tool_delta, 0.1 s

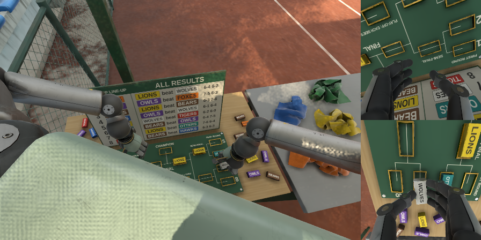R 219 731 179, 0 100 -1, -29 0 96, 20, tips 0 -19 144, 23 19 146, 0 19 146, -23 19 146. L -206 700 233, 0 100 -2, -98 1 21, 36, tips 0 28 145, 23 -26 147, 0 -26 147, -23 -26 147. Base. Head 20 60. Camera 798, 0 87 49, 100 0 0

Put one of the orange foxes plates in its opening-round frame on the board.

R509498504500500510485t500525488i500485495m500486495r500485495 L521563495500500484501t500501500i500499500m500500500r500500500 B500500500 E499500
